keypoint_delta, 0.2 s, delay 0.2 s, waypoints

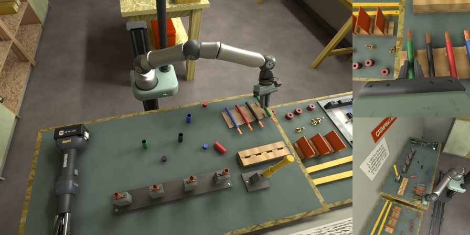R 478 794 570, 17 84 -51, -95 -1 -32, 15. Base. Camera 1938, 1 85 53, 100 -1 0

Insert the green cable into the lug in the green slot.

R447458458471507502501501506 B500501500
